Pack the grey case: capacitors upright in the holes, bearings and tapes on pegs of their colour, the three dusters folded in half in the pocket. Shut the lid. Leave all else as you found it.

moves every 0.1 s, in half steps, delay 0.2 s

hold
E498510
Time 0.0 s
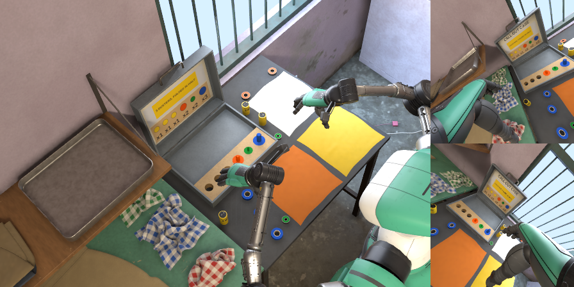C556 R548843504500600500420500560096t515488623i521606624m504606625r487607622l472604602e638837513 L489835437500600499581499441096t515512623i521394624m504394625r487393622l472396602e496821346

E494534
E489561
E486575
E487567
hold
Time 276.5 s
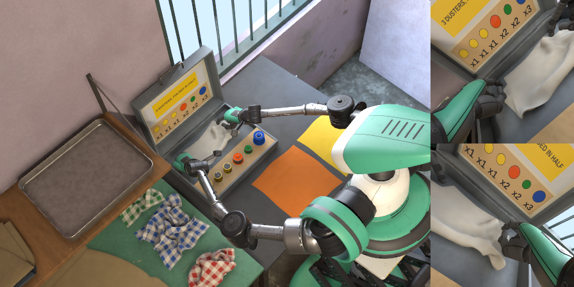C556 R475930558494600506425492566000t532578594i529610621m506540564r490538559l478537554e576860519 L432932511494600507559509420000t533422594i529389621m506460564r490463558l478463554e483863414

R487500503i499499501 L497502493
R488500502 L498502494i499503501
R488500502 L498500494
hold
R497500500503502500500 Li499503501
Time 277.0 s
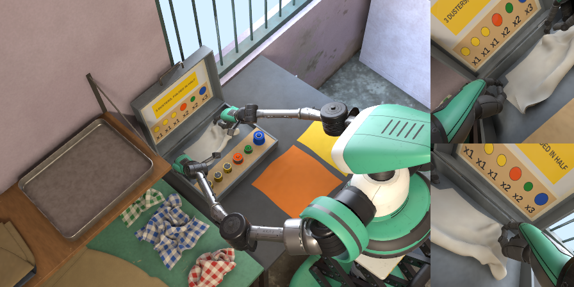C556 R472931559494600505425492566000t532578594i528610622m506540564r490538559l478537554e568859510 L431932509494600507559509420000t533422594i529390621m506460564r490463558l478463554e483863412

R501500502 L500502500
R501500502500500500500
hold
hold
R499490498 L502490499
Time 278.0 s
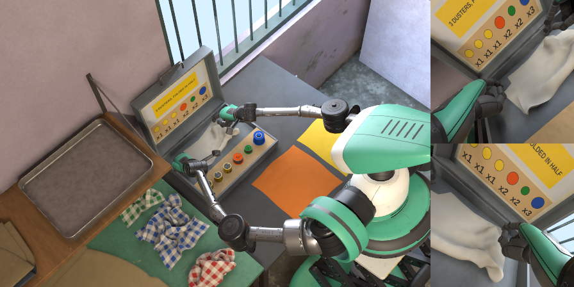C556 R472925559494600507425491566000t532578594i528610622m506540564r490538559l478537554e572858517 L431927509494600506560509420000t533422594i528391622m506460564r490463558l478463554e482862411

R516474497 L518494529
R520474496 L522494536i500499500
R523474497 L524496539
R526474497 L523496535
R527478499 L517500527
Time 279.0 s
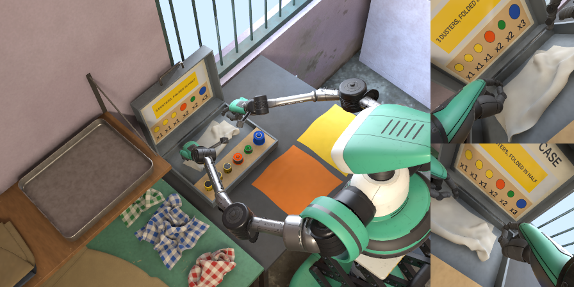C556 R483914557494600507425491566000t532578594i528610622m506540564r490538559l478537554e589853534 L439929521494600506560508420000t533422594i529390621m506460564r490463558l478463554e486863422

hold
hold
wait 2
L500502500
L500506500
L502506499
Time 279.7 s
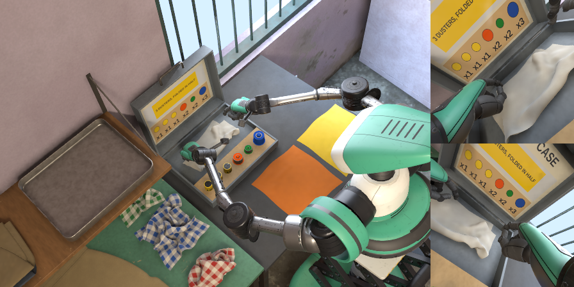C556 R484913557494600506425491566000t532578594i528610622m506540564r490538559l478537554e590853534 L439929521494600506560508420000t533422594i529390621m506460564r490463558l478463554e486863422

L500506497
L500506500
L500506500
L500506500
L500506500
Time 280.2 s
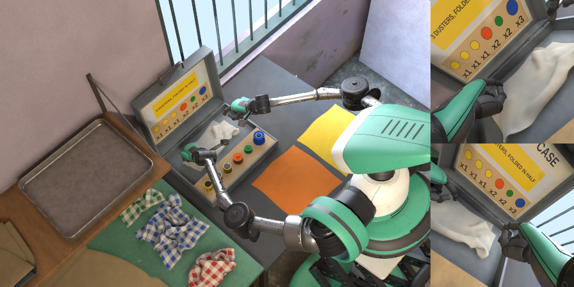C556 R484913557494600506425491566000t532578594i528610622m506540564r490538559l478537554e590853534 L439931521494600506560508420000t533422594i529390621m506460564r490463558l478463554e487864422

L502506499
L500498500
L500498500
Li500501500
hold
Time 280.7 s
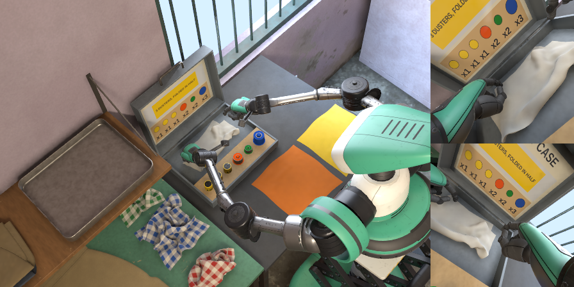C556 R484913557494600506425491566000t532578594i528610622m506540564r490538559l478537554e590853534 L439931521494600506560509420000t533422594i529390621m506460564r490463558l478463554e487864422

hold
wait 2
L500502500
L500504500
L500506500i500501501
hold
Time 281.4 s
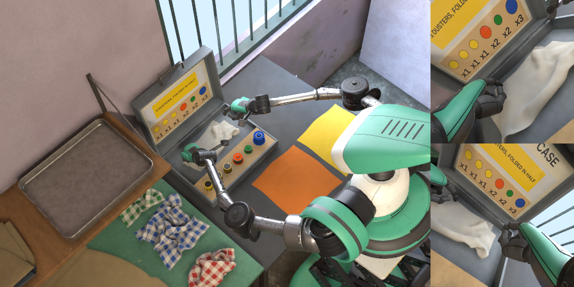C556 R484913557494600506425491566000t532578594i528610622m506540564r490538559l478537554e590853534 L439932521494600506560509420000t533422594i529390621m506460564r490463558l478463554e487864423

hold
L500506500
hold
L500508500
hold
Li501500500
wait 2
Li501500499
L500506497
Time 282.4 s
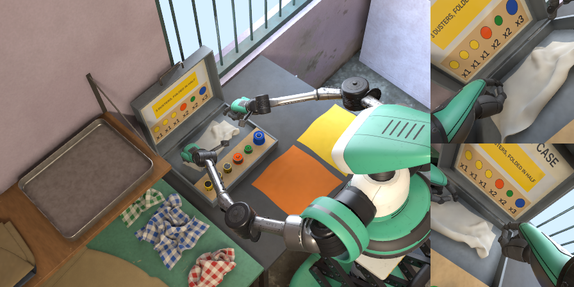C556 R484913557494600506425491566000t532578594i528610622m506540564r490538559l478537554e590853534 L439932521493599507560510420000t533422594i529391622m506460564r490463558l478463554e487865423

L498506494
L497506493i501500500
L495506491
L494506489i499501501
L492506491
L491506489i497503502
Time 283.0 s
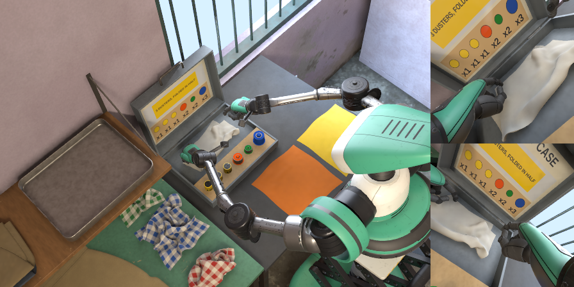C556 R484913557494600506425491566000t532578594i528610622m506540564r490538559l478537554e590853534 L438932520493600507559510420000t533422594i532388620m506460564r490463558l478463554e487865422

L491506486i496504502
L491506486i495505503
L490508488i495506503
L490508488i495507503
L491508486i495508503
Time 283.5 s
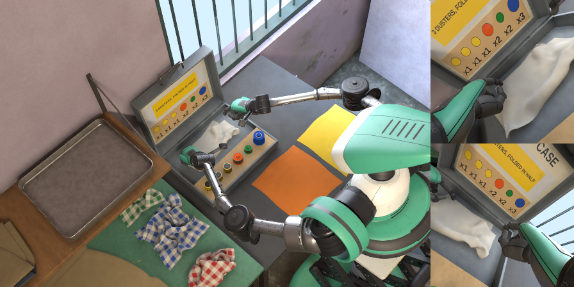C556 R484913557494600506425491566000t532578594i528610622m506540564r490538559l478537554e590853534 L437932519493600507559510420000t533422594i531387620m506460564r490463558l478463554e486865420

L493510488i495508503
L493510488i495509503
Li495509503
Li495510503
hold
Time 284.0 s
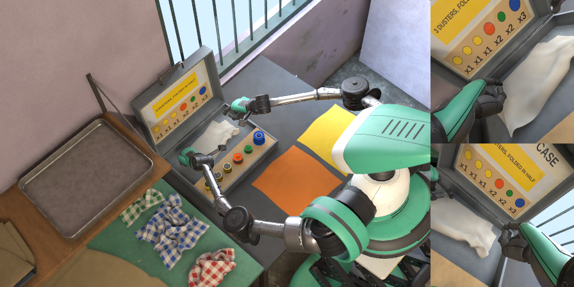C556 R484913557494600506425491566000t532578594i528610622m506540564r490538559l478537554e590853534 L436932517493599508559510420000t533422594i529388620m506460564r490463558l478463554e486865419

Li496510503
hold
L496510488i497510504
L493510485i497510504
L492512484i497511504
L493512482
L492512481
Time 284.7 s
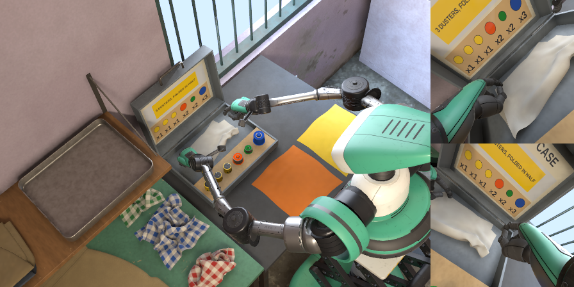C556 R484913557494600506425491566000t532578594i528610622m506540564r490538559l478537554e590853534 L435932516493599508559511420000t533422594i529389621m506460564r490463558l478463554e485865418

L492512481i496512503
L492512481
L491514479
L491512479
L492512478i496511504
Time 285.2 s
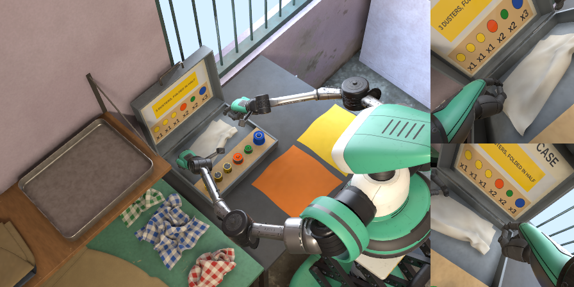C556 R484913557494600506425491566000t532578594i528610622m506540564r490538559l478537554e590853534 L434932514493599508559511420000t533422594i529390621m506460564r490463558l478463554e485865415

L492514481
L492514481
L491512479i495512504
L491512479
L490514482
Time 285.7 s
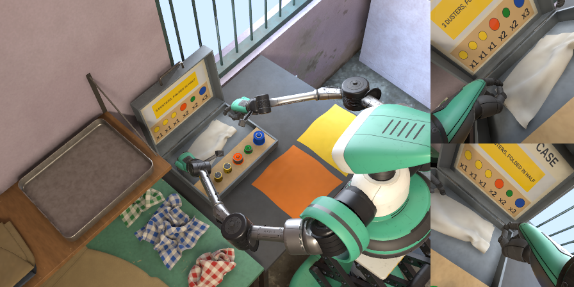C556 R484913557494600506425491566000t532578594i528610622m506540564r490538559l478537554e590853534 L433932511493599508559511420000t533422594i530389621m506460564r490463558l478463554e484865413

L492514484i495512504
L493514485
Li494513504
L496514488i494513503
hold
hold
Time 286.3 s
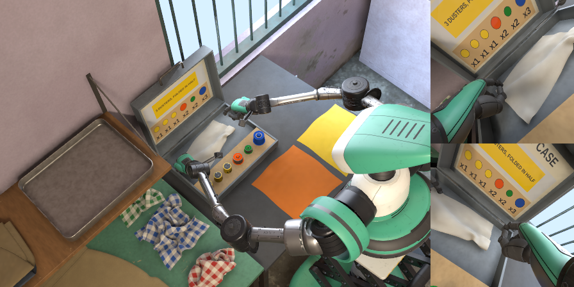C556 R484913557494600506425491566000t532578594i528610622m506540564r490538559l478537554e590853534 L433932510493599509559511420000t533422594i529390621m506460564r490463558l478463554e484865412

hold
hold
L497498490
L497480490i496511503
L497464493
L501450494i501500501
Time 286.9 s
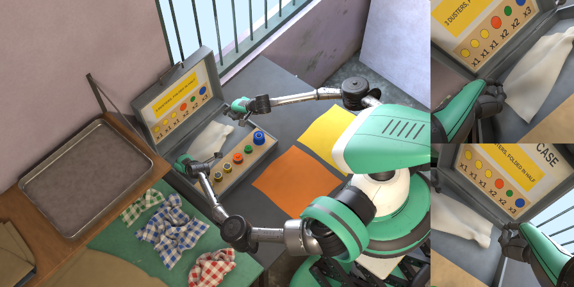C556 R484913557494600506425491566000t532578594i528610622m506540564r490538559l478537554e589853534 L432931509493600507559510420000t533422594i525396623m506460564r490463558l478463554e483864410

L504444489i504492498
L505448483i504490497
L504450476i503492497
L504454471
L506460469
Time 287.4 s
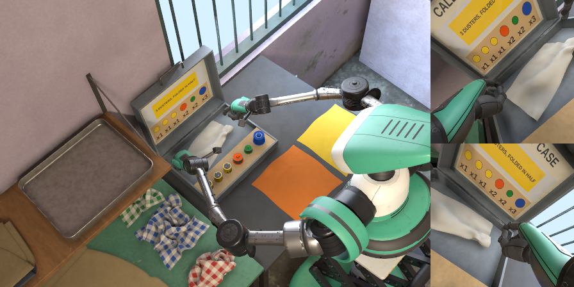C556 R484913557494600506425491566000t532578594i528610622m506540564r490538559l478537554e590853534 L433919506493600506560509420000t533422594i528393622m506460564r490463558l478463554e480860404

L507468474
L505480483
hold
hold
hold
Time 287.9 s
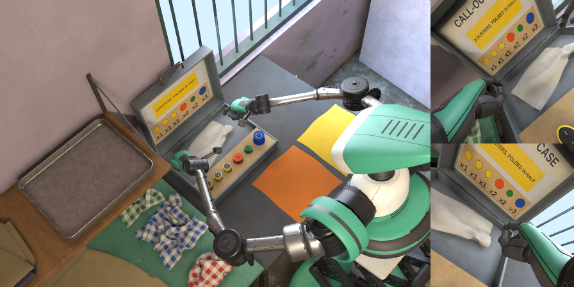C556 R484913557494600506425491566000t532578594i528610622m506540564r490538559l478537554e590853534 L434910499493600506560509420000t533422594i528390621m506460564r490463558l478463554e479857397

R488502494
R477506490
R470512488
R470516488
R473520489
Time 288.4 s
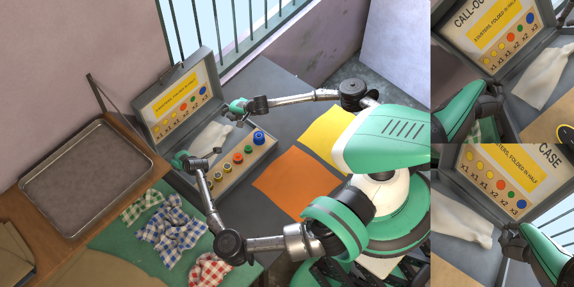C556 R481914556494600506425491566000t532578594i528610622m506540564r490538559l478537554e585854531 L434910500494600506560508420000t533422594i528390621m506460564r490463558l478463554e479857397

R477522490
R485524494
R493528495
R497530497
R499530498
